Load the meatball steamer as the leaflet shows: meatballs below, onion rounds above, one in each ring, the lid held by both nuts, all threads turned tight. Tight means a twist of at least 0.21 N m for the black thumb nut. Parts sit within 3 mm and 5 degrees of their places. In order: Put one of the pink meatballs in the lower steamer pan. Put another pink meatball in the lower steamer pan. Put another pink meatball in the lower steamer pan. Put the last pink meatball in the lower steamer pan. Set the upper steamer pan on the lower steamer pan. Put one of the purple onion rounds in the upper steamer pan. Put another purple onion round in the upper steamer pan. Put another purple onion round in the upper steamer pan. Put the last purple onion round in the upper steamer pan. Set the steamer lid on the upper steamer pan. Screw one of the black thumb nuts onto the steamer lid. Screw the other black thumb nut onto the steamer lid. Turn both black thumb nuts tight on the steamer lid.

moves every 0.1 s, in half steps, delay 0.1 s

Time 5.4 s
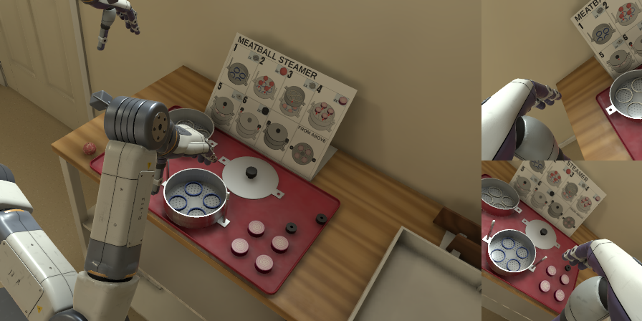C545 R487650391500600500558500581096t515488623i521606624m504606625r487607622l472604602e463660314 L438650501500600500442500419096t515512623i521394624m504394625r487393622l472396602e349625509

hold
R500496500 L500496500
R500484500e500484500 L500484500e500484500
R500468500e498466499 L500468500e500466500
R500452500e500454500 L500452500e500454500
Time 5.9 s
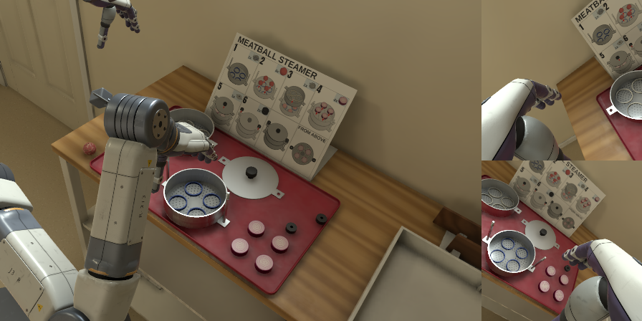C545 R487647391500600500558500581096t515488623i521606624m504606625r487607622l472604602e463657314 L438646501500600500442500419096t515512623i521394624m504394625r487393622l472396602e349622509

R498444499e504450505 L498444499e501450498
R500444500e504450505 L500444500e501450498
R500450500e502452501 L500450500e500452500
R500454500e500454500 L500456500e500454500
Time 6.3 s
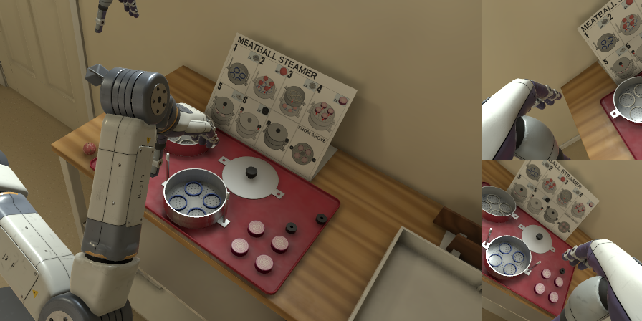C545 R487636391500600500558500581096t515488623i521606624m504606625r487607622l472604602e463647315 L438635501500600500442500419096t515512623i521394624m504394625r487393622l472396602e349612509

R500456500e500456500 L500456500e500456500
R500456500e500456500 L500456500e500456500
R500456500e498456499 L500456500e500456500
R500464500e496460495 L500464500e499458502
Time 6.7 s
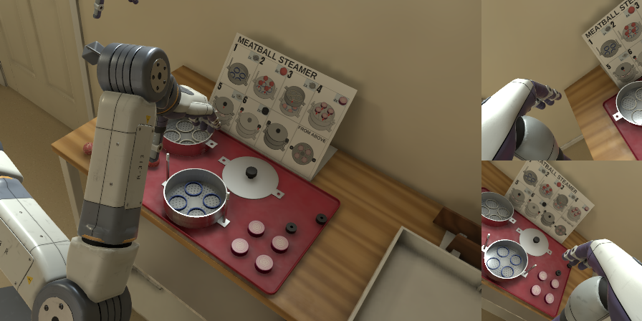C545 R487627391500600500558500581096t515488623i521606624m504606625r487607622l472604602e464638315 L438626501500600500442500419096t515512623i521394624m504394625r487393622l472396602e349602509

R500478500e492470494 L500478500e498470504
hold
hold
hold
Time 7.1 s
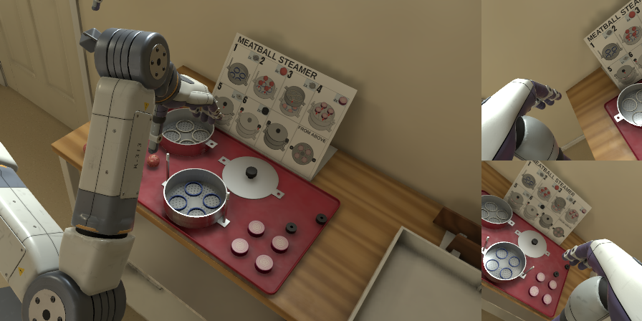C545 R487624390500600500558500581096t515488623i521606624m504606625r487607622l472604602e462634314 L438623501500600500442500419096t515512623i521394624m504394625r487393622l472396602e349599510

hold
hold
hold
B500494497
B500483492
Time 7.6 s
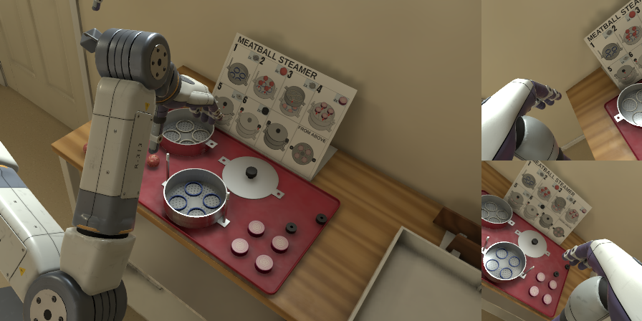C545 R487624390500600500558500581096t515488623i521606624m504606625r487607622l472604602e463634313 L438623501500600500442500419096t515512623i521394624m504394625r487393622l472396602e350599509

B500471485
B500459480
B501449475
B503441471
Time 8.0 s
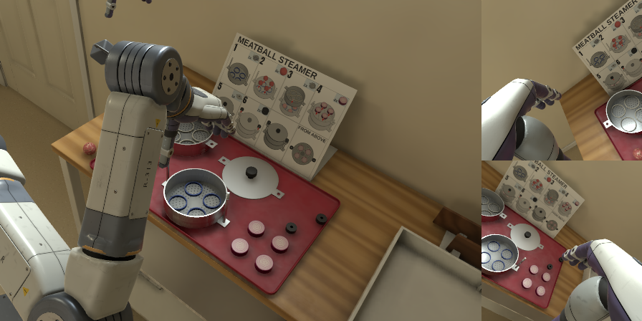C545 R500624373500600499563500578096t515488623i521606624m504606625r487607622l472604602e472634297 L458623486500600500437500422096t515512623i521394624m504394625r487393622l472396602e369599499

B504437469
B505435468
B507438469
B508442470
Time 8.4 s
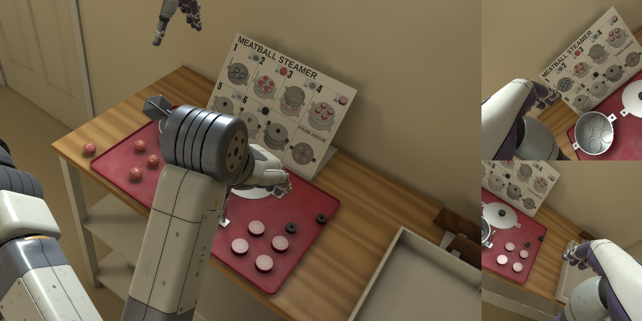C545 R519624346500600500569500572096t515488623i521606624m504606625r487607622l472604602e486634271 L487623463500600500431500428096t515512623i521394624m504394625r487393622l472396602e403599482

B508448473
B507456478
B506466483
B505478489
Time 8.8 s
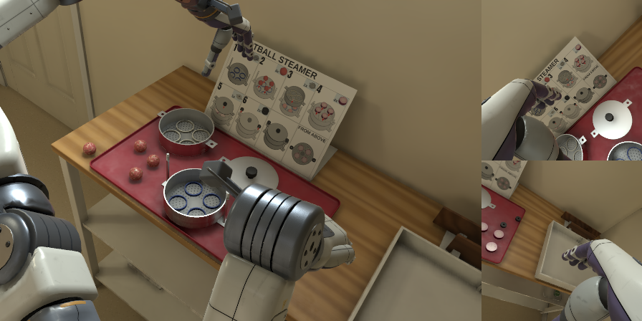C545 R535624323500600500574500567096t515488623i521606624m504606625r487607622l472604602e495634252 L512623441500600500426500433096t515512623i521394624m504394625r487393622l472396602e427599468

B503491495
hold
hold
hold
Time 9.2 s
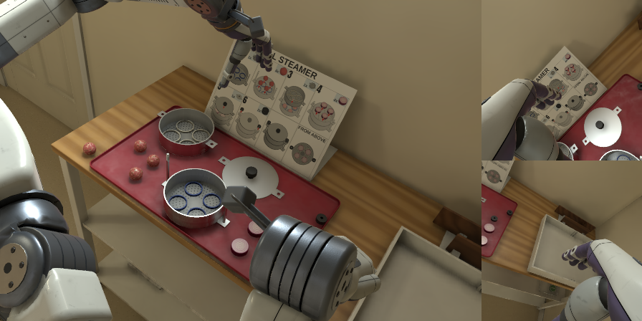C545 R538624319500600500575500566096t515488623i521606624m504606625r487607622l472604602e496634250 L516623438500600500425500434096t515512623i521394624m504394625r487393622l472396602e430599467

hold
hold
hold
hold
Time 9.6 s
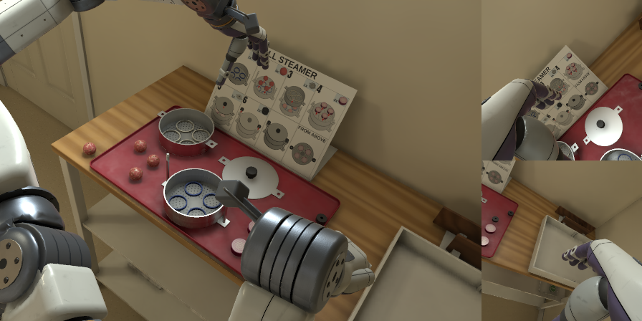C545 R537624319500600500575500566096t515488623i521606624m504606625r487607622l472604602e496634250 L516623438500600500425500434096t515512623i521394624m504394625r487393622l472396602e430599467

hold
hold
hold
hold
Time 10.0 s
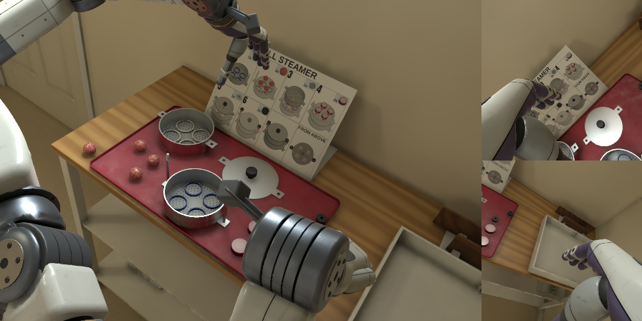C545 R537624319500600500575500566096t515488623i521606624m504606625r487607622l472604602e496634250 L515623438500600500425500434096t515512623i521394624m504394625r487393622l472396602e430599467

Lr500501500
Li501500500m501500500r500518501l500505503
Li502500500r501548490l503533506
Li502500500m502500500r502562461l507560489
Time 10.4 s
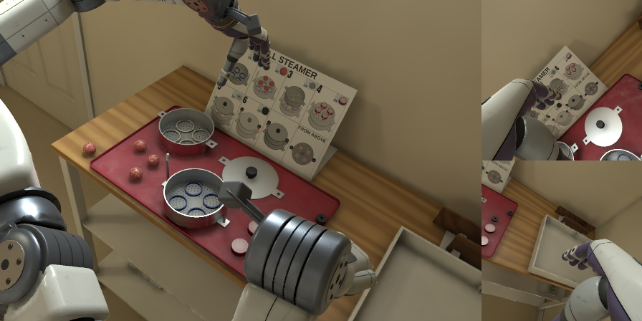C545 R537624319500600500575500566096t515488623i521606624m504606625r487607622l472604602e496634250 L516623438500600500425500434096t515512623i522395624m504394625r488405623l472399604e430599467

Lr502544450l507557460
Lr501517458l502529455
Ll501505470
Lr501500494
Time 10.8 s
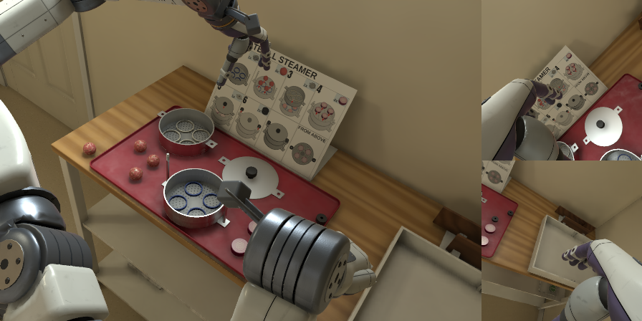C545 R537624319500600500575500566096t515488623i521606624m504606625r487607622l472604602e496634250 L516623438500600500425500434096t515512623i523394624m506394625r490460570l478462566e430599467

Lr501500498l501500496
Rr500499500
Ri501500500m501500500r500482501l500495503 Lr500500499
Ri502500500r501452490l503467506
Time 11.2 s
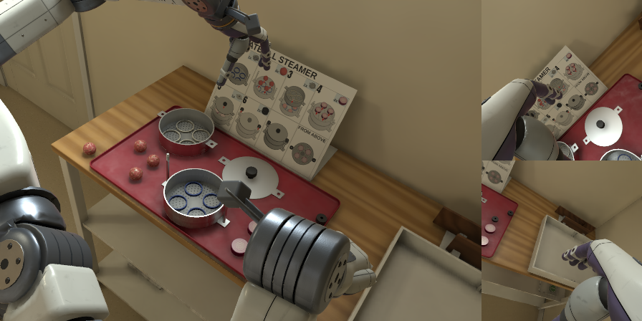C545 R537624319500600500575500566096t515488623i521606624m504606625r487606622l472604602e496634250 L515623438500600500425500434096t515512623i523394624m506394625r490460567l479461560e430599467

Ri502500500m502500500r502438461l507440489
Rr502457449l507443460
Rr501483462l502471455
Rr501498481l500495470
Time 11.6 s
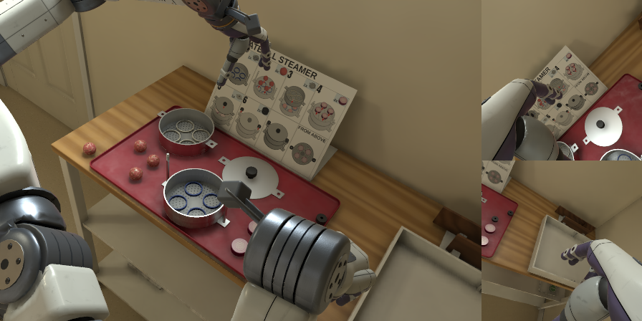C545 R537624319500600500575500566096t515488623i523606624m506606625r490541574l478537571e496634250 L515623438500600500425500434096t515512623i523394624m506394625r490460566l479461560e430599467

Rl500501489
Rr500500495l501500496
Rr500500498
R502502501
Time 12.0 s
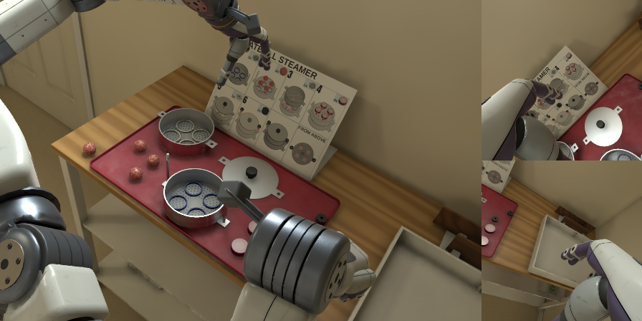C545 R537624319500600500575500566096t515488623i523606624m506606625r490540566l479539560e496634250 L516623438500600500425500434096t515512623i523394624m506394625r490460566l479461560e430599467

R504506500502498501500
R507510499501498503500
R508512497503498504500e501512503
R510516498503496504500e501518503
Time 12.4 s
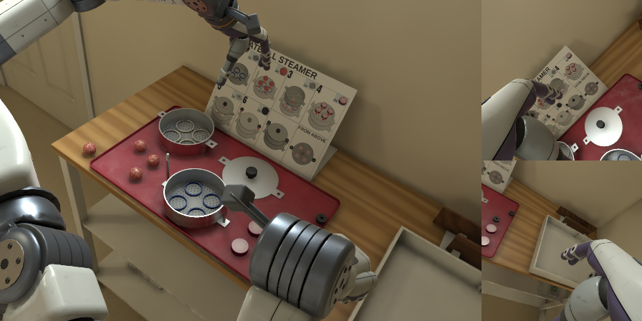C545 R538626319498600500575501567096t515488623i523606624m506606625r490540566l479539560e496635250 L515623438500600500425500434096t515512623i523394624m506394625r490460566l479461560e430599467

R513518500503496504500e501518503
R515522501504496505500e497518501
R516526504504494505500e502522505
R518532505506492505500e503526508
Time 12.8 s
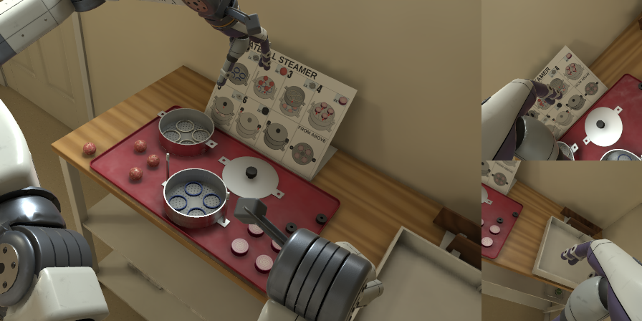C545 R541630319495600503572501569096t515488623i523606624m506606625r490540566l479539560e496639251 L515623438500600500425500434096t515512623i523394624m506394625r490460566l479461560e430599467

R519534507506492505500e503528508
R520538510508492506500e503530511
R522542514508490506500e503530511
R522544518508488506500e506532514
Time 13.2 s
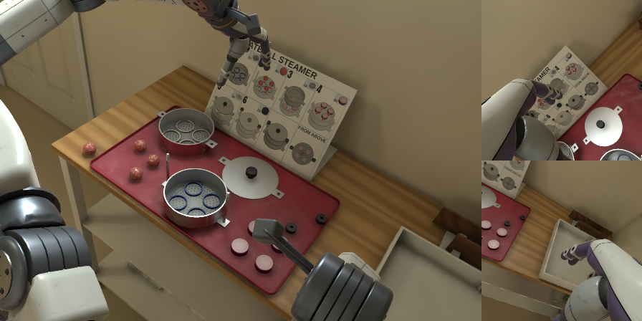C545 R545638322490599508567501574096t515488623i523606624m506606625r490540566l479539560e497645253 L515623438500600500425500434096t515512623i523394624m506394625r490460566l479461560e430599467

R521548524508486506500e509536518
R519550532508484506500e513538523
R520554540510482507500e514538525
R519554546511482505500e517538529
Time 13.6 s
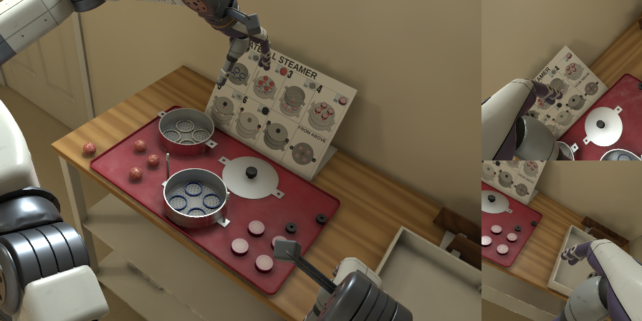C545 R549648328484598512559500581096t515488623i523606624m506606625r490540566l479539560e499652257 L515623438500600500425500434096t515512623i523394624m506394625r490460566l479461560e430599467

R516554551509480505500e519536532
R513554558507478504500e522536536
R511550566508478502500e525532540
R507550573509478500500e524532541
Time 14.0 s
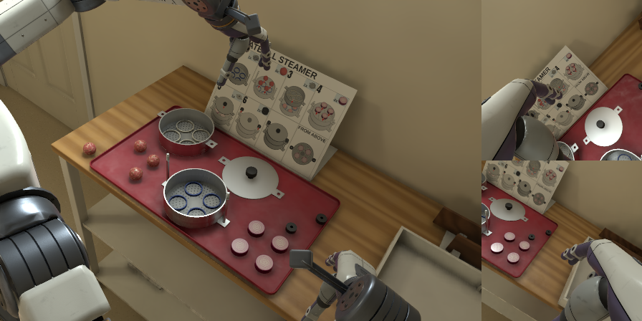C545 R552659340479597514546497589096t515488623i523606624m506606625r490540566l479539560e504659264 L515623438500600500425500434096t515512623i523394624m506394625r490460566l479461560e430599467

R505548579509476500500e528528546
R502546584507474499500e531524550
R498542587505472498500e532520552
R493538588505472496500e533514555
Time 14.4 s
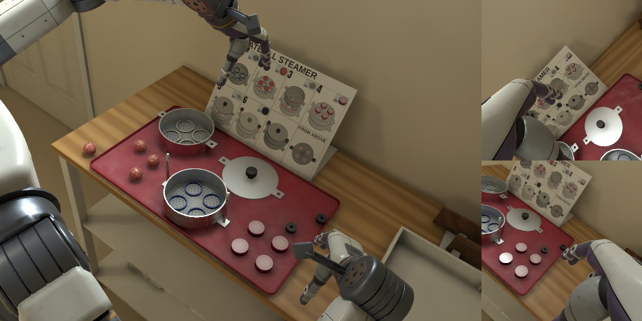C545 R552668356477596515529492595096t515488623i523606624m506606625r490540566l479539560e510664274 L516623438500600500425500434096t515512623i523394624m506394625r490460566l479461560e430599467

R490534589505472494500e532510552
R487530586504474493500e530504551
R484528584502474492500e530500551
R484524579501474489500e531494550
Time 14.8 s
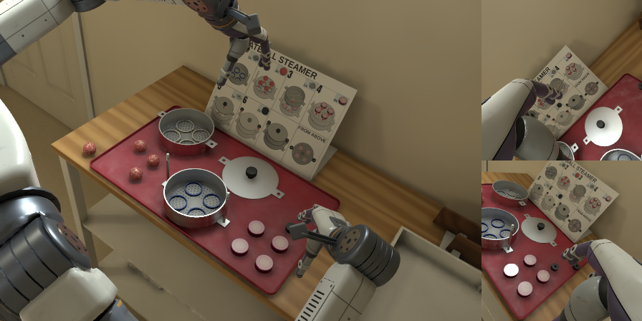C545 R549675376479597512507490599096t515488623i523606624m506606625r490540566l479539560e516664285 L516623438500600500425500434096t515512623i523394624m506394625r490460566l479461560e430599467

R483524577499474488500e529492549
R484520570499476488500e528486546
R484518566499478488500e525486544
R486516558497480487500e524482541
